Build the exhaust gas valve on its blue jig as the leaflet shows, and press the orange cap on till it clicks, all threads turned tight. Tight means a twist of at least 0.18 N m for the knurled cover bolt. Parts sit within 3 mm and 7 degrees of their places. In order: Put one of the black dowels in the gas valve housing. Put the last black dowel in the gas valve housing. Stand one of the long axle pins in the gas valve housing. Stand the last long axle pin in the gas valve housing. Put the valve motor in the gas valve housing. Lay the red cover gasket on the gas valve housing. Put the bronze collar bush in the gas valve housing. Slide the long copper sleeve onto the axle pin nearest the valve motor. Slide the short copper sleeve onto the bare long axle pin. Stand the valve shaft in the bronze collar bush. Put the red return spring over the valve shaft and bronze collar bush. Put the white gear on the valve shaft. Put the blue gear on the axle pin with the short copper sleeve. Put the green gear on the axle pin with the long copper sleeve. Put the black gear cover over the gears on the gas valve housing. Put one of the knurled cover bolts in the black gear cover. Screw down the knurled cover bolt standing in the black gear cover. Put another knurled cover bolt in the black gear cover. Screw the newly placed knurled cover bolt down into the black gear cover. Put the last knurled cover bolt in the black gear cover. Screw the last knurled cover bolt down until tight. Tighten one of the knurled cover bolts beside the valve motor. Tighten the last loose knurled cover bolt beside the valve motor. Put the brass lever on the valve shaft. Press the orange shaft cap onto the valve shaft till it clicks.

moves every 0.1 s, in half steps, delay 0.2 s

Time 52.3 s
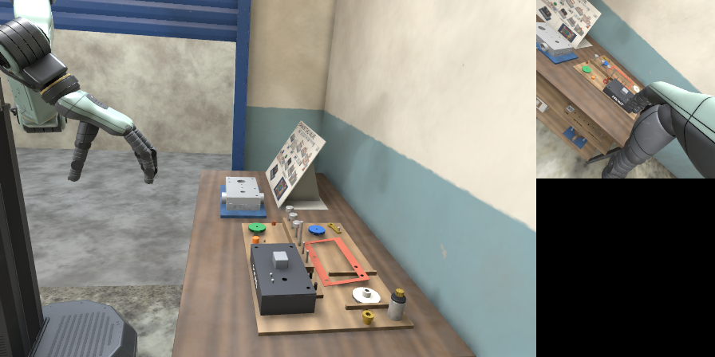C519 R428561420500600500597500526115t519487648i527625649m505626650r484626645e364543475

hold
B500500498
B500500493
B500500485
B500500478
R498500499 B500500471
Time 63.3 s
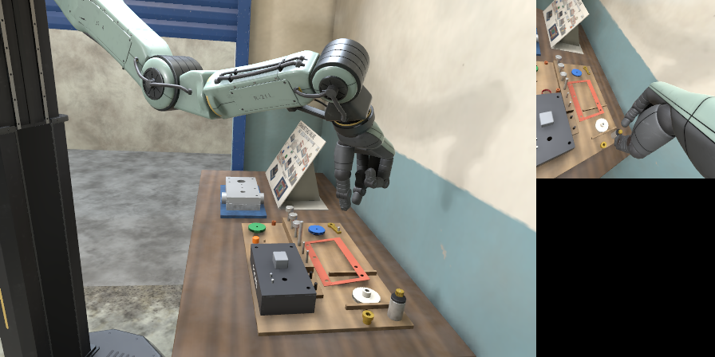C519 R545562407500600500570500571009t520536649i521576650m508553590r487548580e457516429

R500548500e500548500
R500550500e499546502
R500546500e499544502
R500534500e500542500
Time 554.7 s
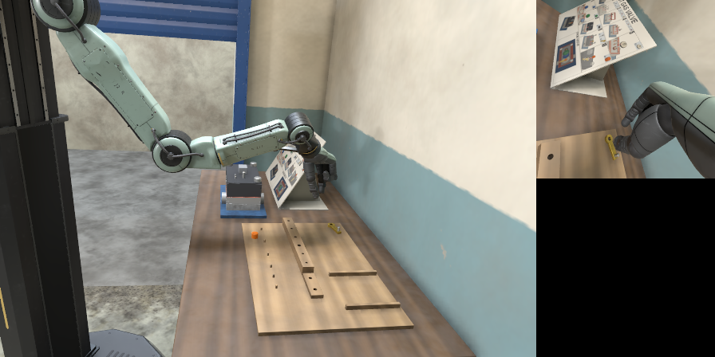C519 R551602520520598499553491584009t520536649i521575650m508552589r487549580e444564484

R539542483499488497500m500500502
R529546489499492497500
R525546491499492497500t500499500
R519544495
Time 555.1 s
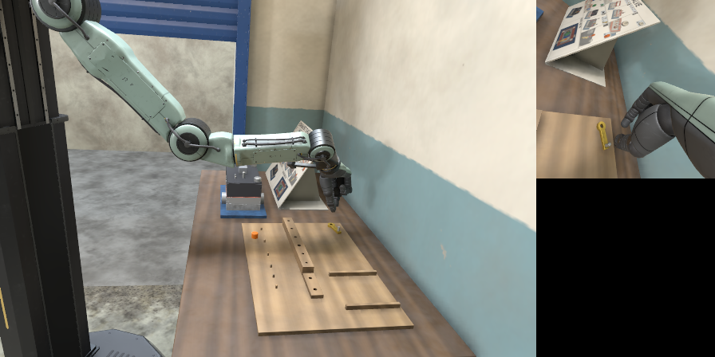C519 R563610514522598501543490590007t520538649i521575650m508553590r487549580e456555481

R511542497
R502530501498498499500
R499510502
hold
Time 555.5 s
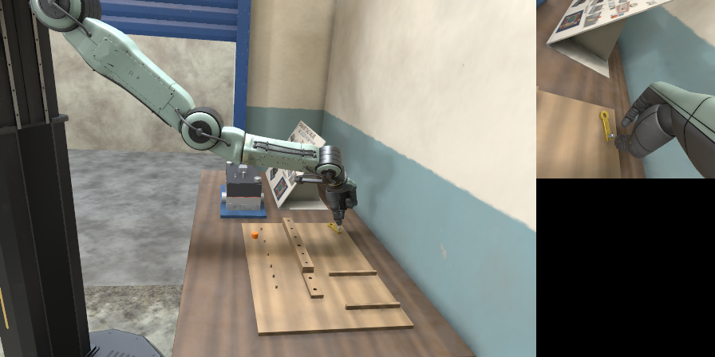C519 R567620512522597501540489591008t520537649i521575650m508553590r487549580e463547480

hold
R499516502
R499528502
R499526502
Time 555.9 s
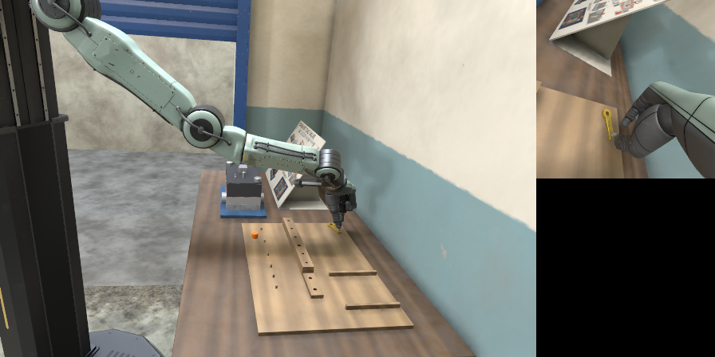C519 R567622512523597501539490592008t520537649i521575650m508553590r487549580e463547480

R500516500
R498508499
hold
hold
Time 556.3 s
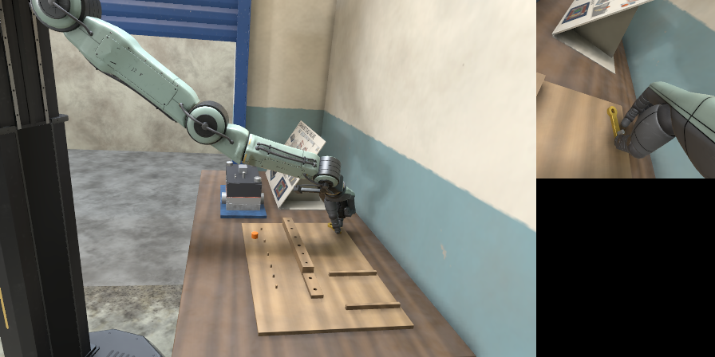C519 R567627513523597501539490592008t520537649i521575650m508553590r487549580e466544480

Rt500503500i500497500
Rt500505500i501495500
hold
Rt500504500i501495500
Rt500504500i500496500
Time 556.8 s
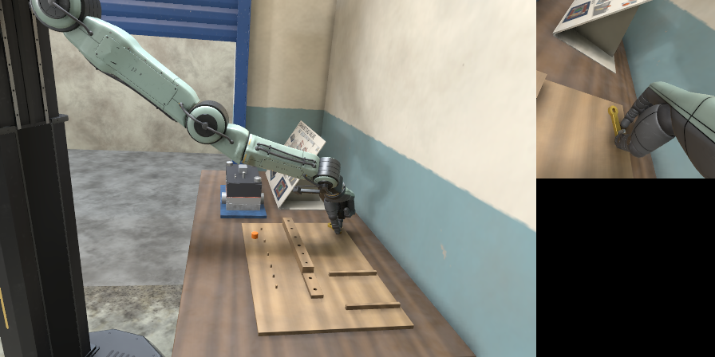C519 R567627513523597501539490592004t520539649i521573650m508552589r487549580e466544480

Rt500504500i500495500
Rt500504500i501495500
Rt500502499i501497499
Rt500507497i501494497m500500498r500500497
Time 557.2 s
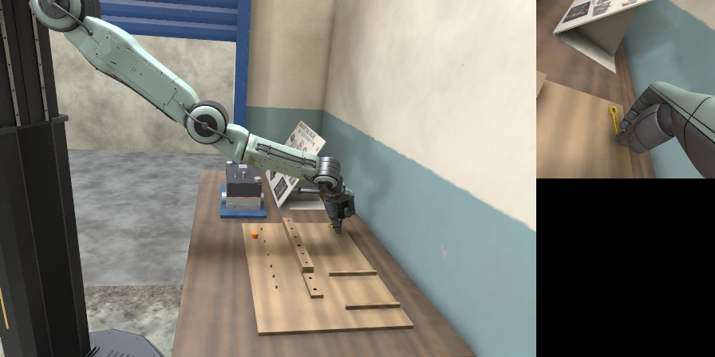C519 R567627513523597501539490592000t520543649i522568651m508552589r487549580e466544480

Rt501511496i501490496m500500496r500500496
R500494500
R502482501i502489496m500500496r500500497
R500480500m500500496r500500497
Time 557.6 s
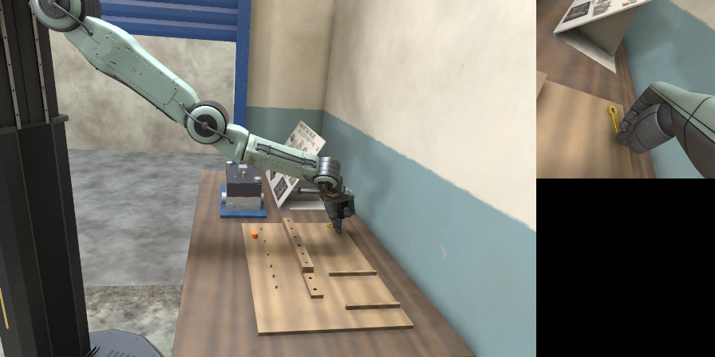C519 R567627513523597501539490592000t519545648i522567650m508553587r487549577e466544480

Rm500500496r500500497
Rm500500496r500501497
Ri501490497m500500496r500501497
hold
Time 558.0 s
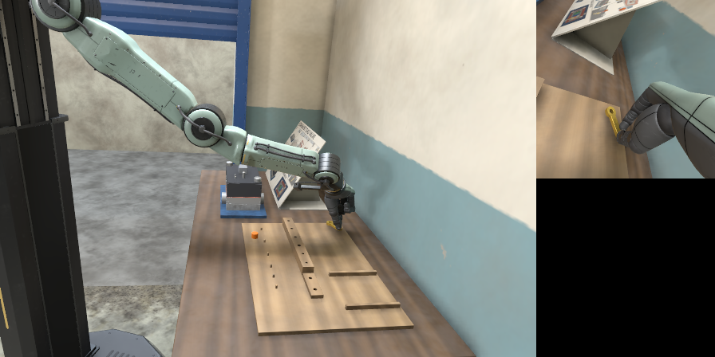C519 R567624513523597501539490592000t519545648i522566650m508553582r487549573e464546480

R500494500t502510497m500500497r500501497
R500484500e503484499
R500472500m500501498r500501498e503466499
R500460500e503456499
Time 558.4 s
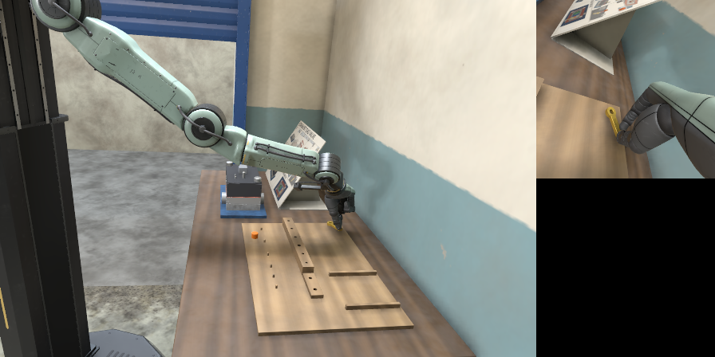C519 R567624513523597501539490592000t519545648i522566650m508553578r487550570e464546480

R498452499e498460499
R498446499e497462498
R500448500e498460499
R499456502e501458498
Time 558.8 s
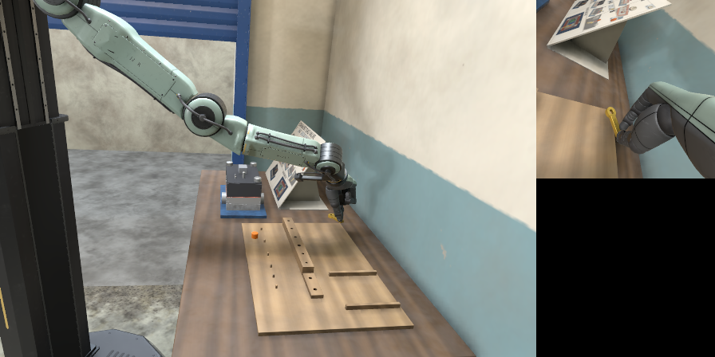C519 R567616513523597501539490592000t519545648i522566650m508554576r487551568e464538480

R500458500e500458500
R500458500e501458498
R498456499e501458498
R498458499e501456498
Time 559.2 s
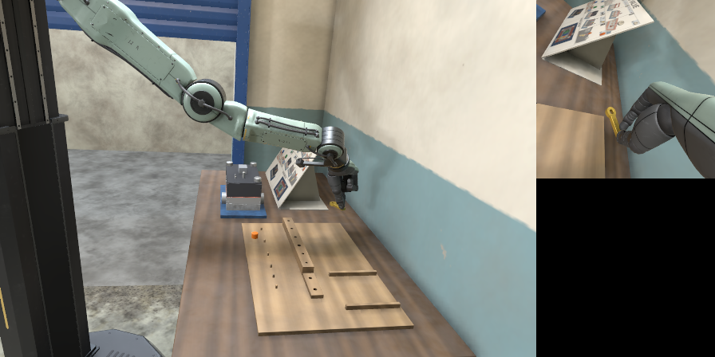C519 R567605513523597501539490592000t519545648i522566650m508554576r487551568e464529480

R500458500e501456498
R500456500e501458498
R500462500t503510497r500501499e503454499
R500476500e507454499
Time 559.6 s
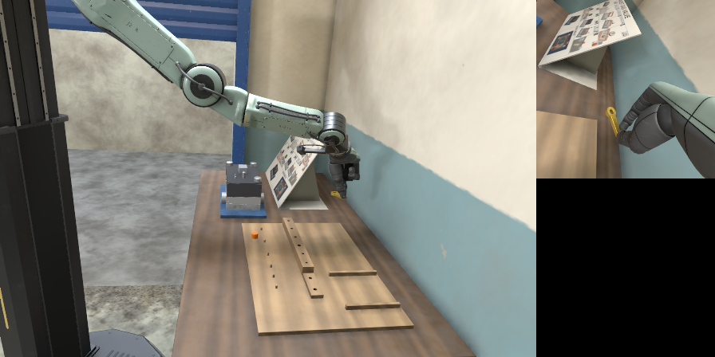C519 R567596513523597501539490592000t519545648i522566650m508554576r487551568e464519480

hold
hold
hold
hold
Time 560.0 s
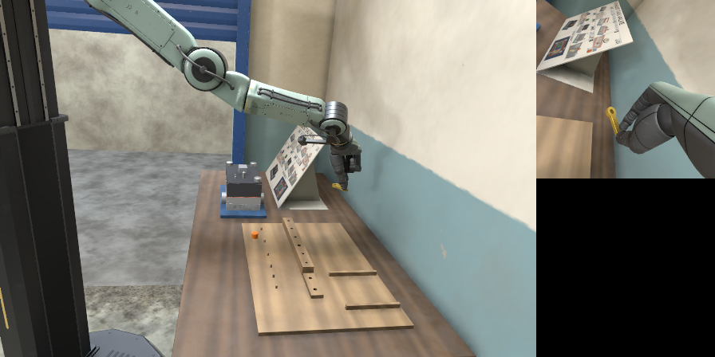C519 R567590513523597501539490592000t520545648i522566650m508554576r487552567e465511480

hold
R488496505502506501500
R476496510502512501500
R468498512500514500500
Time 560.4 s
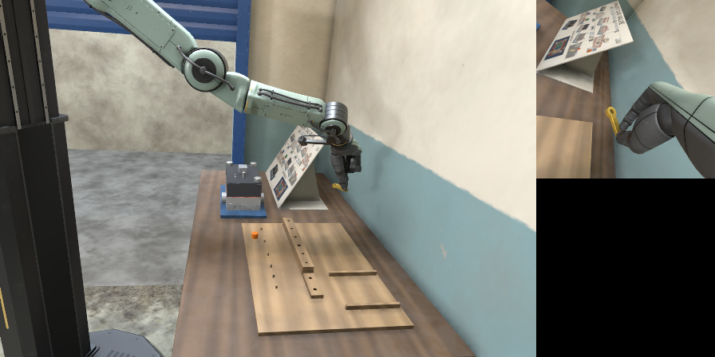C519 R567590513523597501539490592000t520545648i522566650m508554576r487552567e464511480

R469496515501514498500
R462496518500518500500
R456496521500524500500
R452496524500528500500
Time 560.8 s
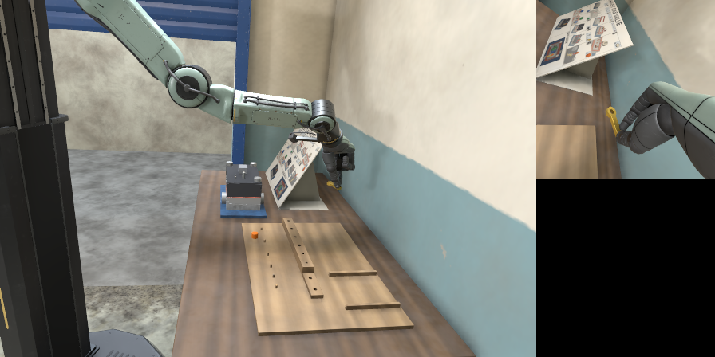C519 R561590515523597500548489587000t520545648i522566650m508554576r487552567e453523482

R444496526500530500500
R434496532500536500500
R428496535500540500500
R425494536500542500500
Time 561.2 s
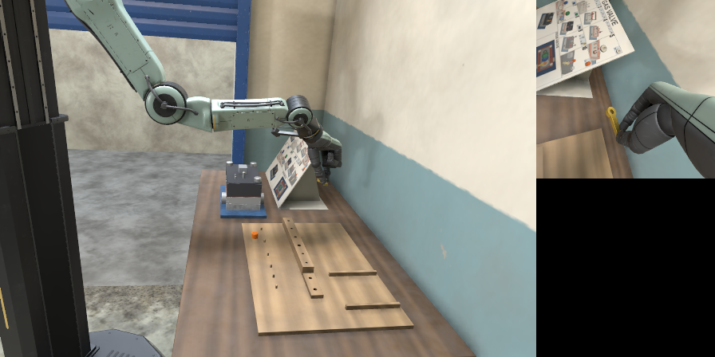C519 R551589520522597495565489576000t520545648i522566650m508554576r487552567e437535485

R425494536499542502500
R425496536499542502500
R427496537497542501500
R424496538497542501500
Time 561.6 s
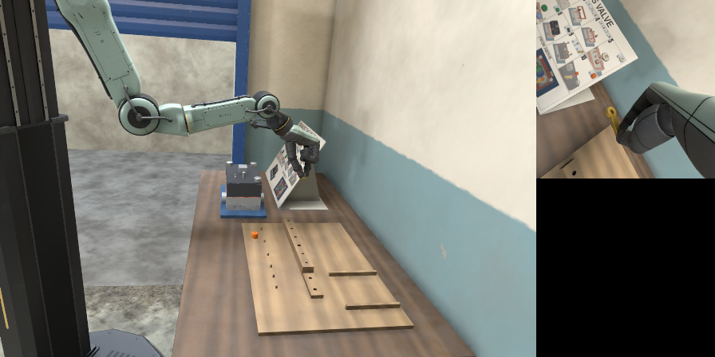C519 R534588527519597489585489552000t520545648i522566650m508554576r487552567e418543488

R423494539500544500500
R420494540499546502500
R418494541499548502500
R416496540499548502500
